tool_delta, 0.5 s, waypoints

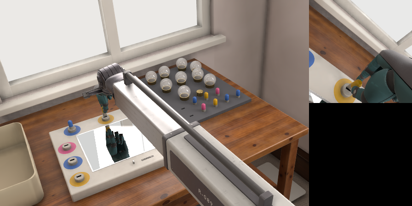R -252 698 1081, -4 99 9, -41 -10 91, 0, tips 16 38 122, 16 63 122, 7 32 70, -8 29 64, -17 31 56. Base. Camera 1566, -5 54 84, 100 10 0

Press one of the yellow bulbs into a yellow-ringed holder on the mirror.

R500502505508499496500t501515494i501490498m500500500r500500499l501500502
